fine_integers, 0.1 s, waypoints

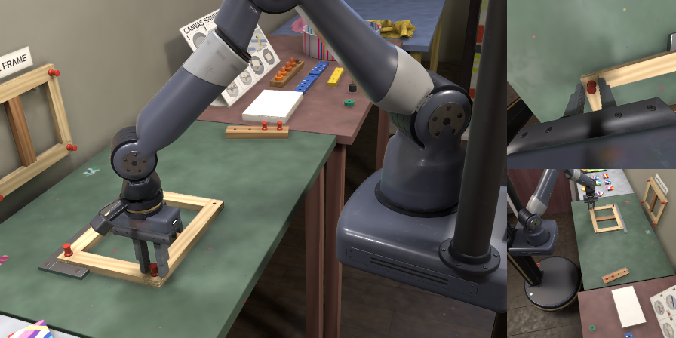R 420 353 32, -1 1 -100, 99 17 0, 26. Base. Camera -142 884 615, 48 -74 -47, -85 -52 -5
42042,35263,3231,-20221,-23932,-18,2615,0,0,0

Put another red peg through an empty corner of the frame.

42029,35296,3122,-20229,-24065,76,3208,-32,-6,6
